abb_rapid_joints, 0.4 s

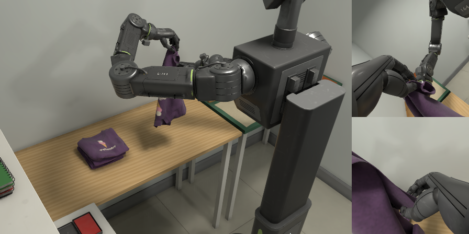R joints 31 24 -48 100 37 -30 79, 547 58 366, 5 93 -37, 100 -5 0, 24, tips 13 22 104, 17 57 105, 3 60 105, -10 60 102, -23 62 92. L joints 77 46 -68 89 137 -73 -65, 489 91 523, -11 -43 -90, 21 87 -44, 0, tips 13 -37 103, 18 -48 105, 3 -48 104, -11 -43 102, -23 -44 91. Torso joints 939. Base. Camera -595 901 1181, 64 -49 -59, -59 -81 3
T_ROB_R: MoveAbsJ [31.0,23.5,-48.1,99.6,36.5,-29.8,78.7], vmax, fine, tool0;
T_ROB_R: g_MoveTo 23.7;
T_ROB_R: Set_thumb [13.2,22.3,103.5];
T_ROB_R: Set_index [17.4,57.2,104.9];
T_ROB_R: Set_middle [3.3,59.9,105.0];
T_ROB_R: Set_ring [-10.3,60.1,102.1];
T_ROB_R: Set_little [-23.3,61.6,92.0];
T_ROB_L: MoveAbsJ [77.4,45.6,-67.6,88.9,137.0,-73.1,-65.3], vmax, fine, tool0;
T_ROB_L: g_MoveTo 0.0;
T_ROB_L: Set_thumb [12.6,-37.2,103.0];
T_ROB_L: Set_index [18.1,-48.2,105.3];
T_ROB_L: Set_middle [2.9,-47.7,104.5];
T_ROB_L: Set_ring [-10.6,-42.6,102.3];
T_ROB_L: Set_little [-23.4,-44.3,91.3];
Set_torso [939.2];
Set_base [0.0,0.0,0.0];

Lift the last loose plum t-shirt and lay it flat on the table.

T_ROB_R: MoveAbsJ [30.9,23.6,-48.1,99.8,36.5,-29.9,78.7], vmax, fine, tool0;
T_ROB_R: g_MoveTo 15.2;
T_ROB_R: Set_thumb [13.5,25.6,102.8];
T_ROB_R: Set_index [17.4,54.8,104.5];
T_ROB_R: Set_middle [3.3,58.6,105.0];
T_ROB_R: Set_ring [-10.3,57.2,102.1];
T_ROB_R: Set_little [-23.3,59.2,92.0];
T_ROB_L: Set_thumb [14.6,-52.0,95.9];
T_ROB_L: Set_index [17.0,-36.3,100.4];
T_ROB_L: Set_middle [3.6,-43.9,102.8];
T_ROB_L: Set_ring [-10.5,-43.2,102.1];
Set_base [0.1,0.1,0.0];
